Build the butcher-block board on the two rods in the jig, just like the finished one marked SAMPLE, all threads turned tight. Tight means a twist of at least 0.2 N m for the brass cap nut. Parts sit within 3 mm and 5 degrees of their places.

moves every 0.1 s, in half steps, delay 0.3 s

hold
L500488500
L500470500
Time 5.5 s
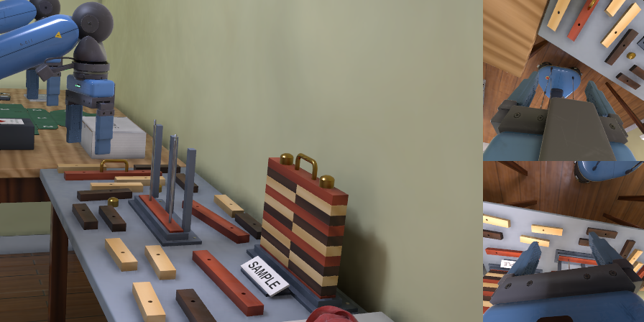C513 R433577588500600500433500574094e358543584 L382577703500600500567500426094e308534678

L500464500
L499470498
L499480498
hold
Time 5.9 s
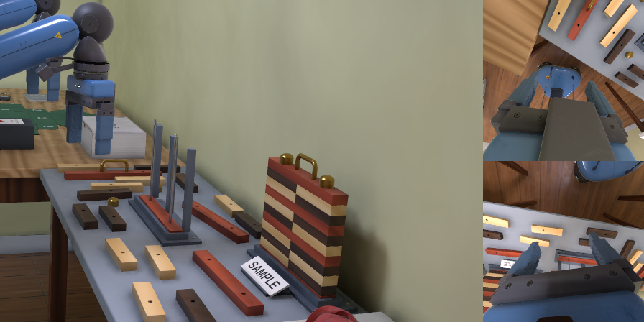C513 R434577588500600500433500574094e358543584 L382572703500600500567500426094e309533678

hold
hold
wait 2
B504495495
B510488487
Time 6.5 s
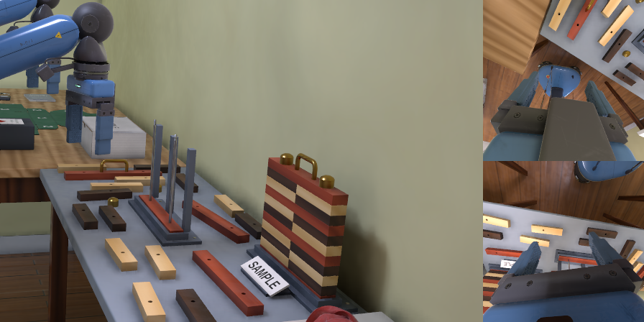C513 R434577588500600500433500574094e358543584 L382570703500600500567500426094e309533678

L504500499 B516479478
B520472470
B525466464
B528462459
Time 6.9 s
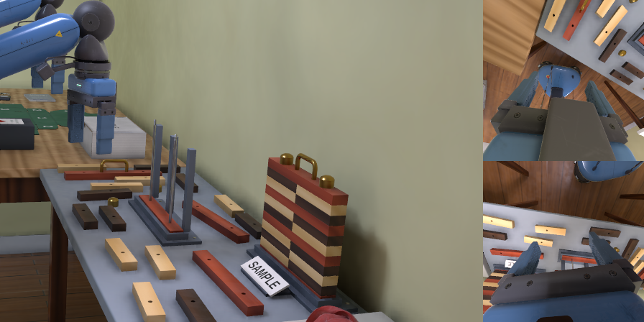C513 R437576582501600500436501577094e363543580 L390569698501600500564499423094e318533676

B530458456
B531457455
B530458455
B528460457
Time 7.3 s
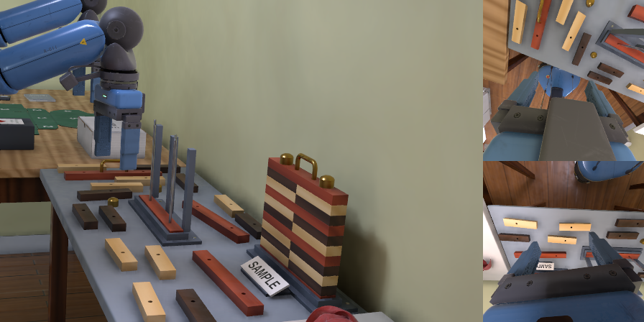C513 R454577558500600500446500584094e379543566 L422570680500600500554500416094e346533667

B526464461
B524469466
B519475472
B514482480
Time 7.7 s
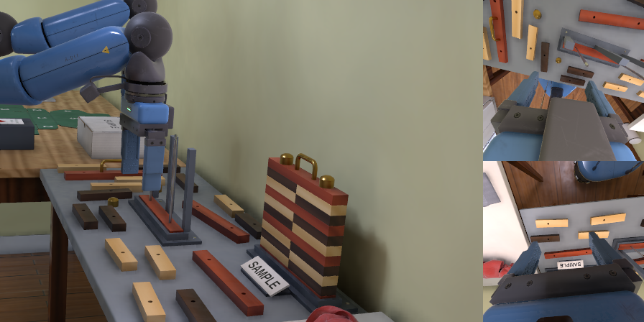C513 R466577534500600500456500590094e390543553 L449570658500600500544500410094e368533657

B508490488
hold
hold
hold
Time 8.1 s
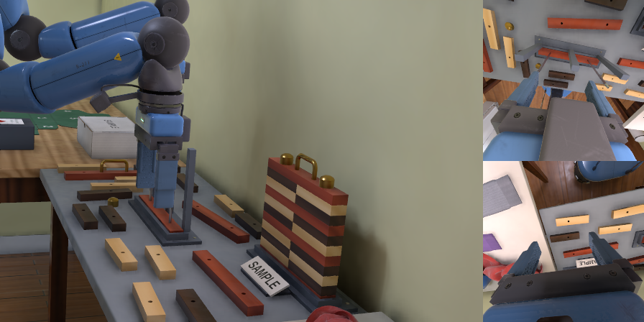C513 R473578517500600500464499593094e400543541 L465570642499600500536501407094e388533645

hold
hold
hold
R499506508500496500460 L500500506500490500460 B500500500
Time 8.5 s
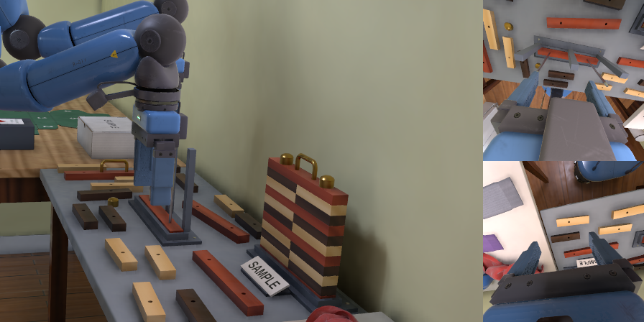C513 R471577518500600500464500593094e400543541 L464569644500600500536500407094e388533646

R493510528500490500460 L493498519500478500460
R484516554499480498460 L485500537501462502460
R478520575499472498500 L481506554501444502500
R476526588502468499460 L485512561500432500500
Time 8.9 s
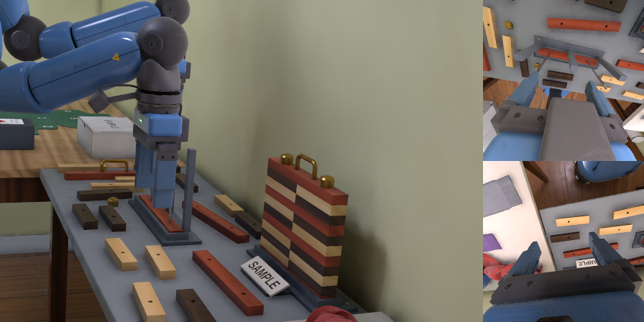C513 R472579520500600500460500592094e398544542 L464569645500600500544500410094e387533646

R476528596502464499471 L490516565500428500461
R475530599500462500500 L495516563502426499500
R474528598501462502500 L493516562502426499500
R473528599501462502500 L492518560502426499500
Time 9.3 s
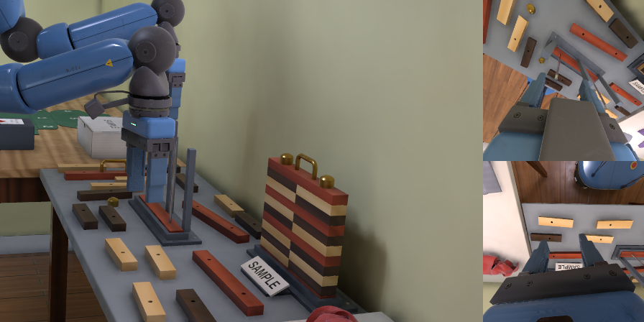C513 R467583536501600500442501582054e391545545 L461571656499600500577501436062e385534650

R472528602500462500500 L489520560502426499500
R472526602502462499500 L485526559500426500500
R474526600503462500500 L484534554499426498500
R473528599501462502500 L480544550502428499500
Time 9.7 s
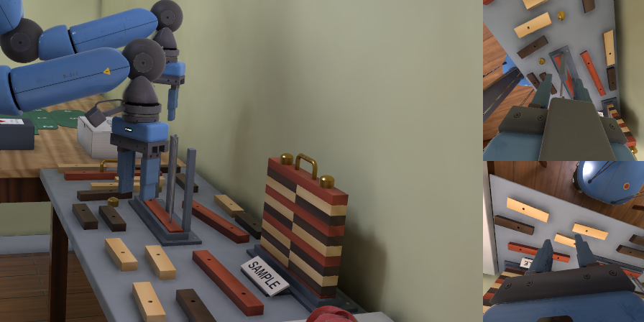C513 R460590561500600499419501558044e382545547 L459576671500600500600500495044e382535655

R474528600501462502500 L477548547502428499500
R474528600501462502500 L474550547500428500500
R475528602503462500500 L474550547500428500500
R475526602503462500500 L474548547500428500500
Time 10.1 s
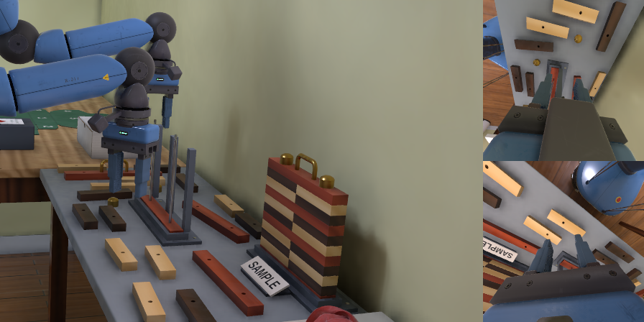C513 R453597583500600499405500532044e382545548 L454585683500600500587500549044e378537659

R474526600501462502500 L473548548500430500500
R475526602501462502500 L474546549502430499500
R475528602503462500500 L474546549502428499500
R475526599503462500500 L476544548500428500500
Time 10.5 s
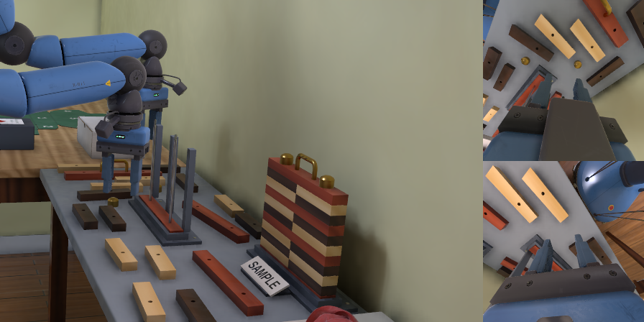C513 R447603605500600499400500503044e387545552 L448596693500600500548501588044e375538662

R476524596500464500500 L477542547500430500500
R481520584500470500500 L482538543502440499500
R484516567503476500500 L484532536503450500500
R489512545503482500500 L487520525501466502500
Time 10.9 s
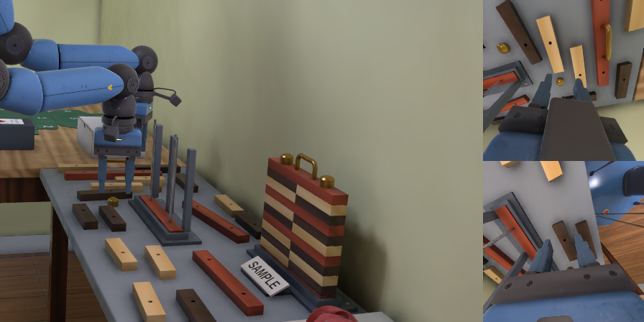C513 R441609627500600499403500475044e393543563 L442607704500600500495500600044e373538665

R493506525501490502500 L492510512500480500500
R496502511501496502500 L495504504
L499500498500498500500
hold
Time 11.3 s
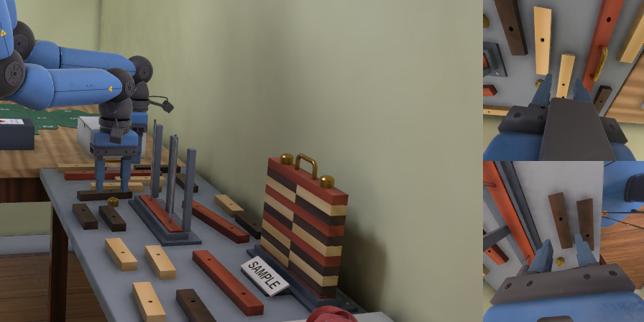C513 R438612637499600500408499461044e396541571 L440612710500600500467500595044e374537668

hold
hold
R500510500
R499520498499500498500
R497530500
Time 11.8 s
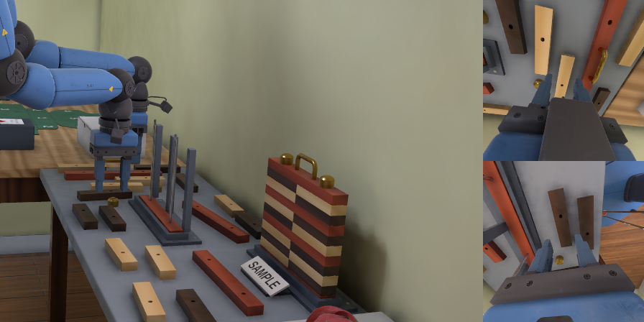C513 R438612638499600500408499461044e396541571 L439612710500600500466500594044e374537668

R496538501
R497542500
R498540501
R500528503
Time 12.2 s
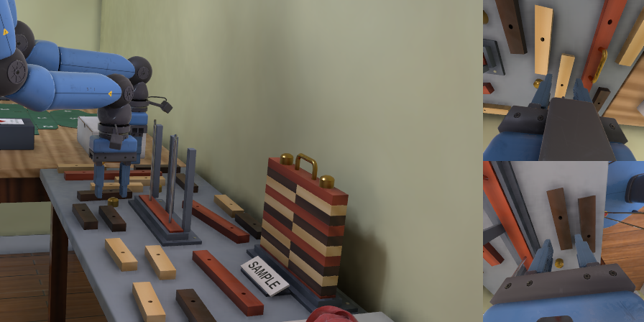C513 R438616638500600500408500461044e396540572 L439612710500600500467500594044e374537668

R500516500
hold
R499502498
hold
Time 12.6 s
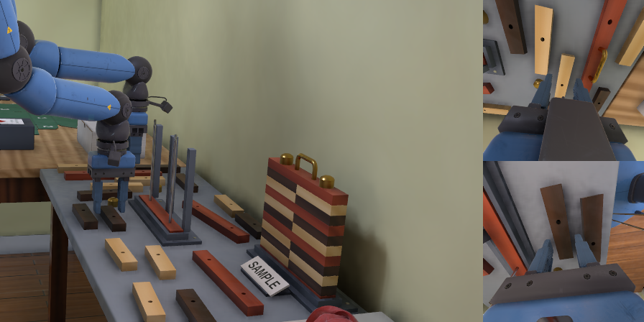C513 R437625638500600500408500461044e398540574 L439612710500600500467500594044e373537668

hold
hold
R500500500500500500460
R500500500500500500460
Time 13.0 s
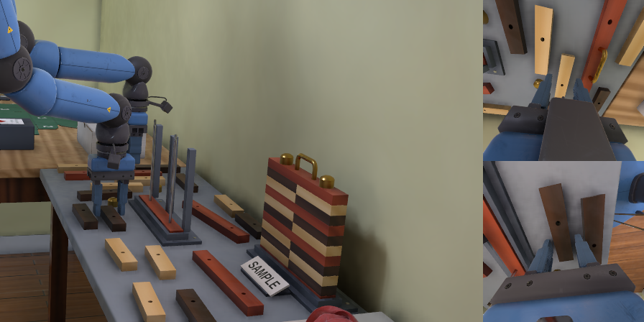C513 R437626638500600500408500461044e398540574 L439612710500600500467500594044e374537668

R500498500500500500460
hold
hold
R500500500500500500470
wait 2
R500492500
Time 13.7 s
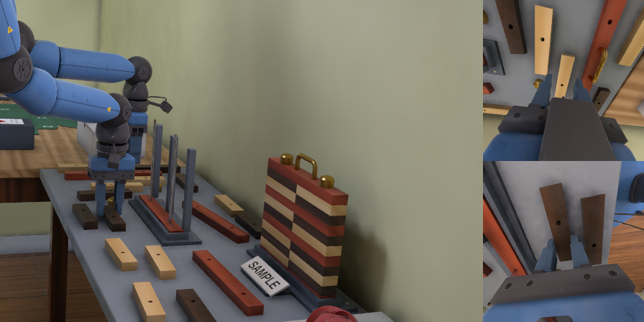C513 R437626638500600500408500461029e398540574 L439612710500600500467500594044e374537668

R500478500
R503454497
R509424495
R518402490502502499500
R531392484500502497500
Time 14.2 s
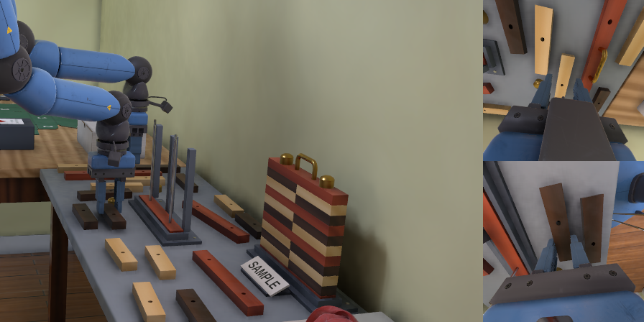C513 R437623638500600500408500461029e397540573 L439612710500600500467500594044e374537668

R541388480500502497500
R547388477502504499500
R552390478502504499500
R559392482500504497500
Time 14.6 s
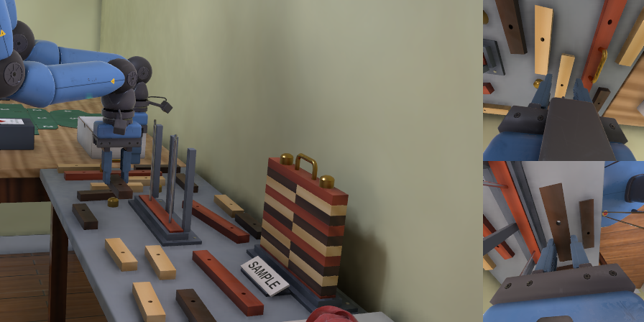C513 R442600635501600501408502462029e397541569 L439612710500600500467500594044e374537668

R567404486
R577424491502502499500
R580452496503500500500
R577478499503498500500
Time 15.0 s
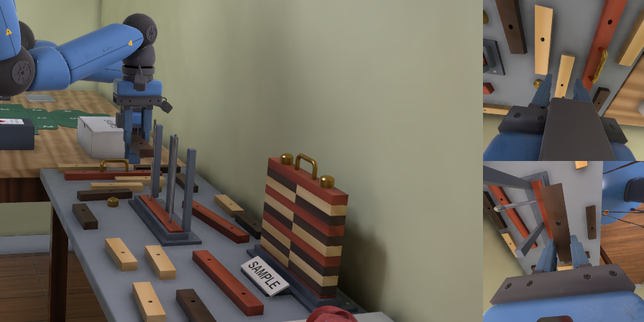C513 R455576631503600503407504465029e404539573 L439612710500600500467500594044e374537668

R562494501503496500500
R541502501
R523504501
hold
